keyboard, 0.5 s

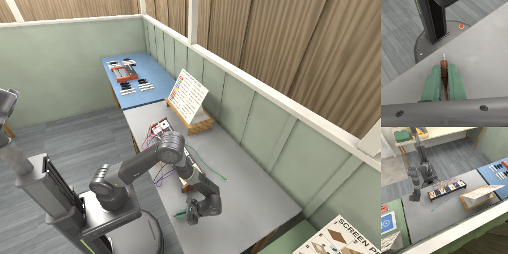R -38 996 444, -74 66 8, 11 0 99, 10. Base. Camera 1012, 2 65 76, 100 -2 0

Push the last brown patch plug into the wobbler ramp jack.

> a8 r72 s1 i5 q10 l2 x9
